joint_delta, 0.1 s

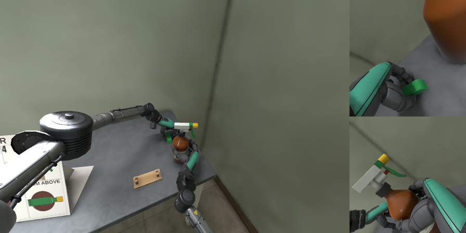R joints -3 5 -41 106 -78 -48 163, 485 3 967, 84 53 -8, 53 -85 0, 66, tips 15 7 124, 21 88 125, 4 88 125, -13 88 122, -27 84 109. L joints 84 17 -109 41 136 -48 -66, 622 79 882, 0 0 -100, -33 94 0, 22, tips 15 -27 124, 24 -64 125, 6 -65 125, -10 -40 66, -21 -39 59. Torso joints 323. Base. Camera 112 6 1396, 81 6 -58, 7 -100 0

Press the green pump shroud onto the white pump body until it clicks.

R500500500500501500500486t500540491i499477498m501488499r500494500l500498500 L500500500499500500500483t503471490i498515495m500512495r500500497l501500497 B500500500
